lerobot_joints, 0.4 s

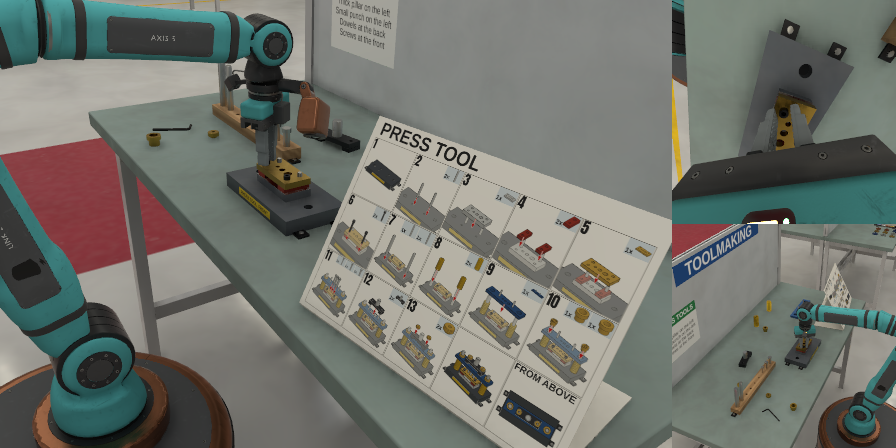R joints 24 -20 119 0 82 56, 413 -157 955, 0 0 -100, 98 17 0, 20. Base. Camera -460 -871 1418, 74 47 -48, 54 -84 3
{"j1.pos": 24.1, "j2.pos": -20.3, "j3.pos": 118.6, "j4.pos": 0.1, "j5.pos": 81.8, "j6.pos": 55.9, "grip.pos": 18, "forward.pos": 0.0, "left.pos": 0.0, "turn_left.pos": 0.0}

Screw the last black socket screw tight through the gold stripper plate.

{"j1.pos": 24.1, "j2.pos": -20.3, "j3.pos": 118.6, "j4.pos": 0.0, "j5.pos": 81.9, "j6.pos": -3.1, "grip.pos": 18, "forward.pos": -0.2, "left.pos": -0.1, "turn_left.pos": 0.0}
